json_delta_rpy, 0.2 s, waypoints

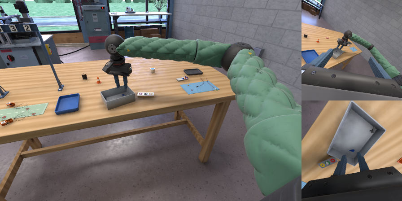R 804 -204 73, 7 -5 -100, 64 77 0, 32. L 594 182 327, 37 -92 -11, -86 -38 35, 110. Camera 140 -39 445, 73 -37 -57, -45 -89 0

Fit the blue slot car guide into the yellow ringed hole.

{"right": {"position": {"x": 0.0, "y": 0.1, "z": -20.0}, "rotation": {"roll": 0.0, "pitch": -0.1, "yaw": -0.1}}, "left": {"position": {"x": -0.3, "y": -0.3, "z": 0.9}, "rotation": {"roll": 0.0, "pitch": -0.1, "yaw": 0.0}}}
